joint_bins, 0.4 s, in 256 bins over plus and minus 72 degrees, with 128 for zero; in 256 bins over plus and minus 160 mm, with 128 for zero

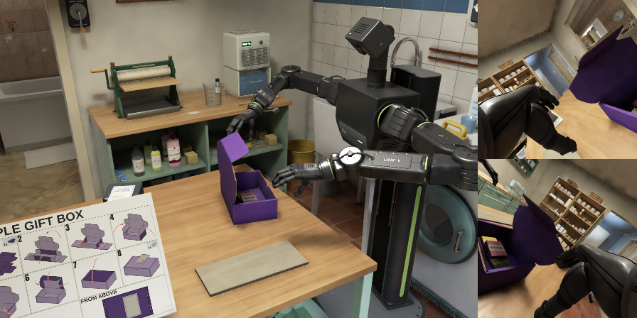R joints 100 78 -103 131 53 -31 48, 491 -192 174, 32 27 -91, 81 42 41, 81, tips 13 -10 103, 18 89 104, 3 89 105, -11 90 102, -23 88 86. L joints 114 91 -121 134 28 -27 67, 490 266 184, 51 -24 -83, -80 20 -56, 65, tips 13 -1 105, 17 -78 105, 3 -78 105, -11 -79 102, -23 -79 90. Torso joints 667. Base. Camera 905 1277 765, -24 -88 -41, -96 27 -3

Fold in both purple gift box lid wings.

120 122 135 114 136 137 160 255 128 128 128 128 128 128 128 128 128 128 128 128 128 128 128 125 113 131 108 156 139 148 205 128 128 128 128 128 128 128 128 128 128 128 128 128 128 128 128 128 128 128
